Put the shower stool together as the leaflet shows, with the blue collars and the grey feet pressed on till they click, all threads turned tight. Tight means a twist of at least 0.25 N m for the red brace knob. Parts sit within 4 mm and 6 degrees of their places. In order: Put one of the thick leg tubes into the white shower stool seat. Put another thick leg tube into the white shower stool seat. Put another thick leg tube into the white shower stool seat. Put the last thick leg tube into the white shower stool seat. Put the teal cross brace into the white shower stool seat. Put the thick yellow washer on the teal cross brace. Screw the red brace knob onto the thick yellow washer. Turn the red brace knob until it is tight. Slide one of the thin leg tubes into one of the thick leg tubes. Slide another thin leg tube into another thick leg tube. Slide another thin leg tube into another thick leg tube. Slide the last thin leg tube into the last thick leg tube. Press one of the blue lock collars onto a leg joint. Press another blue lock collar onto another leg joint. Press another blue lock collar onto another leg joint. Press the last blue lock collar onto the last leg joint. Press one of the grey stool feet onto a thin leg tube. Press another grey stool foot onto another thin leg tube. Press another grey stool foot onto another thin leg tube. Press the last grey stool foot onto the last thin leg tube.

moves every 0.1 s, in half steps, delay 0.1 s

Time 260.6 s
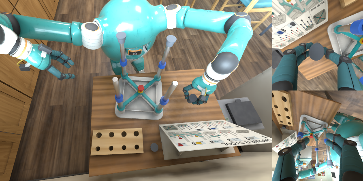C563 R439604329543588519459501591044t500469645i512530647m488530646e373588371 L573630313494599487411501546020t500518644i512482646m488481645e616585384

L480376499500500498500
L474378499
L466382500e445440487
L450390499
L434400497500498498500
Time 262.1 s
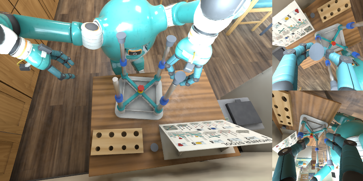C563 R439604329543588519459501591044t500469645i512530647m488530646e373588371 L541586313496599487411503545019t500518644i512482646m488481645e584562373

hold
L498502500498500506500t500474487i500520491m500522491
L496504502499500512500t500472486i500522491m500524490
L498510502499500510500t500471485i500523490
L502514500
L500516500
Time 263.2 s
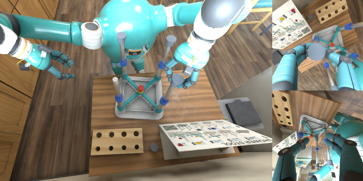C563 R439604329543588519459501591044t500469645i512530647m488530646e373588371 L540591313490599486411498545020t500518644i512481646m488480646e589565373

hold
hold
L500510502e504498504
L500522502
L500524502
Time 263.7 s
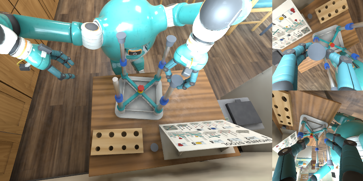C563 R439604329543588519459501591044t500469645i512530647m488530646e373588371 L540593313491599486411498545022t500519645i512480646m488480646e590566373

L500522500
L500524500
L500528500
L500528498t500468483m500525490
hold
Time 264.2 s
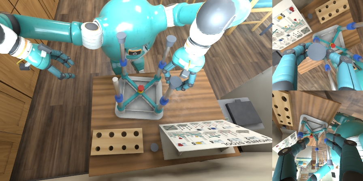C563 R439604329543588519459501591044t500469645i512530647m488530646e373588371 L540596313491598485411498545023t500519645i512480646m488479645e592567373

hold
L500510498
L500496498
L500494498
hold
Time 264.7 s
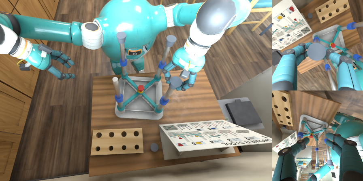C563 R439604329543588519459501591044t500469645i512530647m488530646e373588371 L540595313491599486411498545024t500520645i512479646m488479645e591567373

hold
R509510489500502500500t500496500i500504500m500504500 L498494500t500475488i500520492m500520493
R525522475500506500500 Lt500491497i500507498m500507498
R542538456500510502500t500496500m500504500 Lt500501500i500499500m500499500
R557550441500514502500 Lt500502500i500498500m500498500
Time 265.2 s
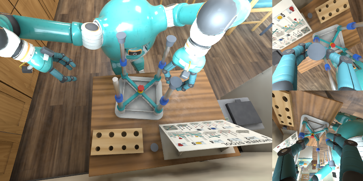C563 R442606326544588518461501592049t500466645i512533647m488532646e374587369 L540595313491599486411498545025t500520645i512479646m488478646e591567373

R567558432500518502500 Lt500503500i500497500m500497500
R572560430498520502500 Lt500503500i500496500m500497500
R576558430498518502500 Lt500512499i500489499m500489500
R578556430498518500500 Lt500512500i500491500
R582554430498518500500 Lt500509500m500494500
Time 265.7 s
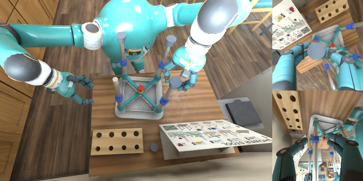C563 R460621309544589512475500597052t500465645i512534647m488534646e380587352 L540594313491599486411498545036t500526646i512473647m488473646e590566373

R585552431498516502500 L500498500t500503500
R587550433500516502500 L500488500
R589550435500516500500e564524423 L500476500
R589554439498514500500e566522430 L500464500
R589556441498512502500e573526434 L502454502
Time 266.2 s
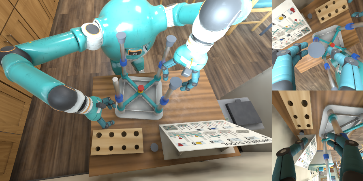C563 R481634293544590506488499599052t500465645i512534647m488534646e395594330 L540593313490599486411498545051t500534645i512467647m488467646e589565373

R589560443498512502500e575530440 L508444506
R589562445498510500500 L521442511
R587564449498510500500 L541464526
R588568451498510500500 L562498541500500498500
R588570451498510500500 L579530550
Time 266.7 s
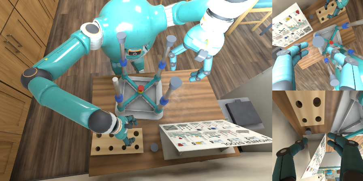C563 R507651277543590501498500600052t500465645i512534647m488534646e416602314 L545579316490599486411498546051t500534645i512467647m488467646e588560376

R584572454498508500500e589536471 L585552554e599528555
R576568460498508500500e581534480 L585562554
R564560467498508500500e573532486 L583564554500500500500
R549552473498508500500e560528491 L581564554
R537540480 L581564554
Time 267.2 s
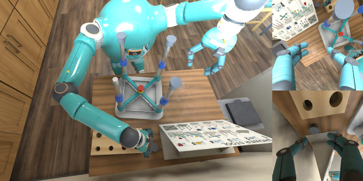C563 R529669266543590498505500600052t500465645i512534647m488534646e439612307 L567592330491599485411499545051t500534645i512467647m488467646e613568391

R523530487500504500500 L583564554
R514522491500504500500 L583564554
R508512496 L581564554
L579562552e537530588
R500500500 L573556546
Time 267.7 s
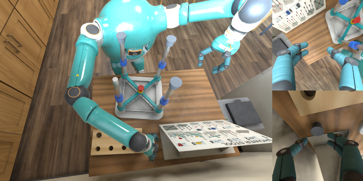C563 R535677263542591496509500600052t500465645i512534647m488534646e447617306 L589610344491599485411499545051t500534645i512467647m488467646e629580413

R500502500 L562548541
R500502500500502500500 L548538532
L535528524500500498500
L525520517
R500500500 L517512509
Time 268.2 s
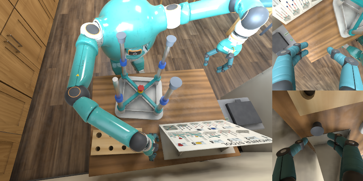C563 R535677263542590496510500600052t500465645i512534647m488534646e447616306 L604622354492599485411500545051t500534645i512467647m488467646e634586430

L508506506
L504502502
hold
L500500500
hold
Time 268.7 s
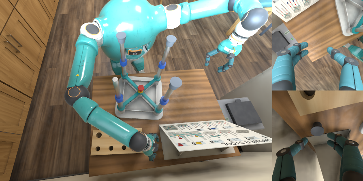C563 R535677263542590496510500600052t500465645i512534647m488534646e447616306 L607623356492599485411500545051t500534645i512467647m488467646e634586433

hold
R500518500 L500500500
R500536500
R500548500
R500546498t500504500i500495500m500496500
R500538500t500512500i500488500m500488500
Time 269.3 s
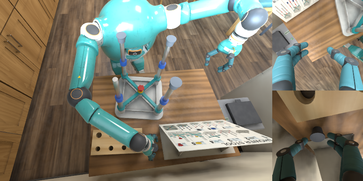C563 R535685263542590496510500600052t500465645i512534647m488534646e447620307 L607623356492599485411500545051t500534645i512467647m488467646e634586433

R500528500i500488500
Rt500512500i500487500m500488500
R500504500t500512500i500487500m500488500
Rt500504499i500497499m500497499
Rt500513495i500490496m500490496
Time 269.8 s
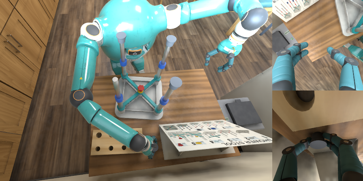C563 R535689263543590496510500600028t500477646i512521648m488522648e448623307 L607623356493599485411500545051t500534645i512467647m488467646e634586433

Rt500523489i500483492m500482492
Rt500525488i500480492m500480492
Rt500523490
Rt500517494i500485496m500486496
hold
hold
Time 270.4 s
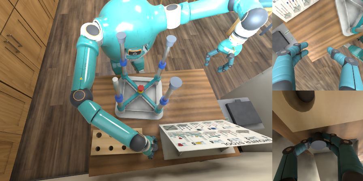C563 R535690263542590496510500600022t500481644i512519646m488520645e448623307 L607623356492599485411500545051t500534645i512467647m488467646e634586433

Rt500517493i500485495m500486496
Rt500520491i500483494m500484495
Rt500519492i500484494m500485495
Rt500516493i500486495m500487496
hold
R500502500
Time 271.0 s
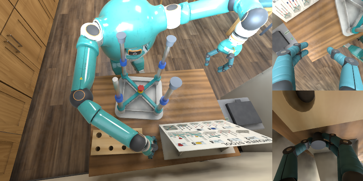C563 R535690263542590496510500600021t500481644i512519646m488519646e448623307 L607623356492599485411500545051t500534645i512467647m488467646e634586433

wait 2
R500490500498498500500
R500474500t500518493i500486495m500486495
R500452500t500516493i500487495m500487495e494468496
R496436504
R487414513
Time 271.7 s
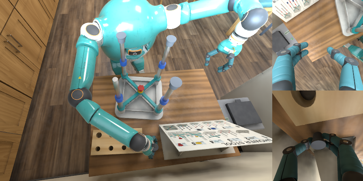C563 R535684263542590495509501600021t500481644i512519646m488519646e447620307 L607623356492599485411500545051t500534645i512467647m488467646e634586433

R475398521500500502500
R466392530t500518493i500486495
R462392536502500502500t500520491i500484494m500485494e450440509
R460394538t500523490i500482493m500483494e456440510
R464394540502498502500t500524489i500481492m500482493e461444514 Le500500500
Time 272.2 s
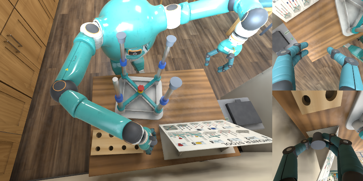C563 R528658269541591495509502600021t500481644i512518646m488519646e436606307 L607623356492599485411500545051t500534645i512467647m488467646e634586433

R472392538502498502500t500525488i500480492m500481493e475446513
R482390535502500504500
R490386533
R496386532502500504500
R496386532t500521491i500482493m500483494
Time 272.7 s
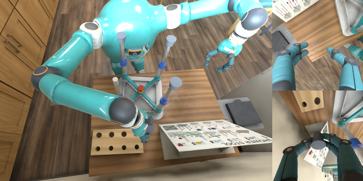C563 R521629279540592495509501600019t500482644i512518646m488518645e430592311 L607623356492599485411500545051t500534645i512467647m488467646e634586433

R494386536502498502500t500517493i500485495m500486496e515446513
R482392543502500502500t500516494i500486495m500487496e503446518
R469398550502500502500e491454520
R451414557e473466521
R437428563500500502500e455472526 L500500500
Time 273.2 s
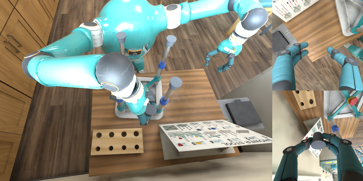C563 R516599289537593496510500600020t500481645i512518646m488518646e431579315 L607623356492599485411500545051t500534645i512467647m488467646e634586433

R423444568t500520491i500484494m500485494e441480529
R417458568502500502500t500522490i500482493m500483493e436490531
R423472562t500525488i500480492m500481492e438498531
R433486552e443502529
R446498541
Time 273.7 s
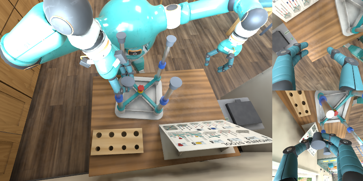C563 R496585307537593496510500599020t500481645i512518646m488518646e415575323 L607624356492599485411500545051t500534645i512467647m488467646e634586433

R458506532
R473514519t500522490i500482493m500483494
R485516511t500516493i500486495m500487496
R494512504
R498504502
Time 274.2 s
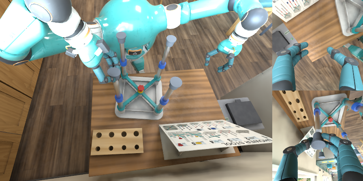C563 R486587314537593496510500599020t500482644i512518646m488518646e405577328 L607623356492599485411500545051t500534645i512467647m488467646e634586433

hold
hold
hold
R500508500500500498500t500520491i500484494m500484494
R500516500500500496500t500521491i500483494
R500518500
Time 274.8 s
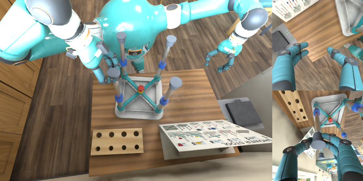C563 R486588314537593496510500599020t500481644i512518646m488518646e404578328 L607623356492599485411500545051t500534645i512467647m488467646e634586433

R500518500m500483494
R500518500i500482493
R500516500
R500512500t500523489i500480492m500481492
R500510498502500500500t500527487i500478491m500479491
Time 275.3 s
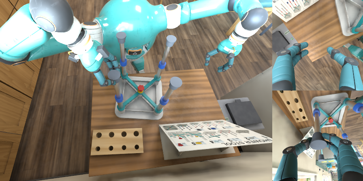C563 R486591314539592496510500600022t500480645i512519646m488519646e402580329 L607623356492599485411500545051t500534645i512467647m488467646e634586433

Rt500526487
Rt500523490i500481493m500482493
R500500502
R500510502
R500518502
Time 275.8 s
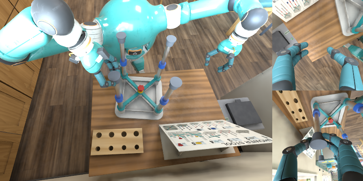C563 R486593314539592497510499600024t500479645i512520647m488520646e401580330 L607623356492599485411500545051t500534645i512467647m488467646e634586433

R500520502
R502520500
R500518500
R500522500500500500500t500526488i500478491m500478491
R500522498t500529486i500476490m500476490
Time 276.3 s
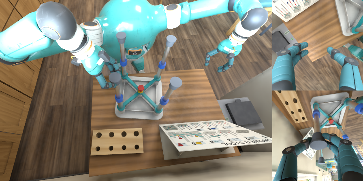C563 R486596315539592496510500600024t500479645i512520647m488520646e399581330 L607623356492599485411500545051t500534645i512467647m488467646e634586433

Rt500532483i500474489m500474489
R502520498
R502520500
R500518500
R500506500
R502494498
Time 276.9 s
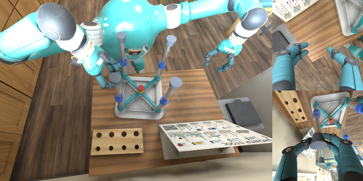C563 R486597315540592496510500599024t500479644i512520646m488520646e399582331 L607623356492599485411500545051t500534645i512467647m488467646e634586433

R502492498
Rt500530485i500475490m500476490
R500494502m500475490
Rt500532484i500473489m500474489
Rt500525489i500480492m500480492
Rt500509497i500493498m500493498
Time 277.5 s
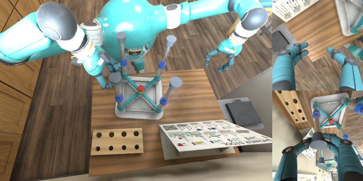C563 R486596314539592497510499600024t500479645i512520646m488521647e400581330 L607623356492599485411500545051t500534645i512467647m488467646e634586433

R500496500500500500500t500499500i500501500m500501500
Rt500498500i500502500m500502500
Rt500497500i500503500m500503500
Rt500497500i500504500m500504500
Rt500489500i500512500m500511499
Rt500488500i500510500m500512499
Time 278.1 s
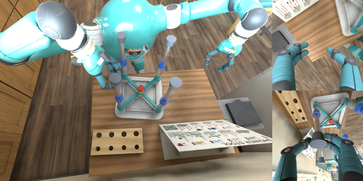C563 R486596314539592497510499600032t500475645i512524647m488525647e400581330 L607623356492599485411500545051t500534645i512467647m488467646e634586433

Rt500492500m500507499
hold
R500500500
R500490500
R500476502
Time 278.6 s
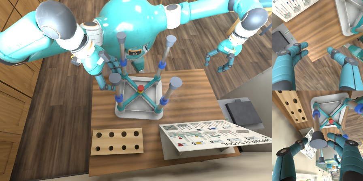C563 R486596314539592497510499600052t500465645i512533647m488534646e400581330 L607623356492599485411500545051t500534645i512467647m488467646e634586433

R500460500e514484497
R496450500e516480497
R476446497e508484502
R452448493e493492510
R419470486e463508528
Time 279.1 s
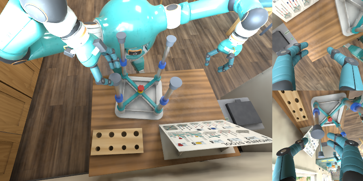C563 R484585314538592497510499600052t500465645i512534647m488534646e403577329 L607623356492599485411500545051t500534645i512467647m488467646e634586433

R395496483
R389510484
R397512483
R415508486
R435508491
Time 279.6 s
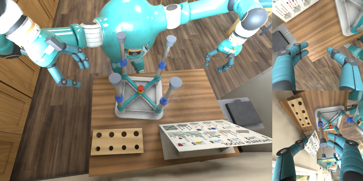C563 R458582310539592497510499599052t500465645i512534647m488534646e390582339 L607623356492599485411500545051t500534645i512467647m488467646e634586433

R456506494498500500500
R472504495
R484502497
R494500498500500502500
R498500498
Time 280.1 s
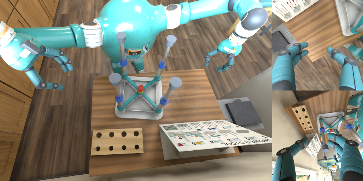C563 R447584308539592497510499600052t500465645i512534647m488534646e385585345 L607623356492599485411500545051t500534645i512467647m488467646e634586433

hold
hold
hold
hold
hold
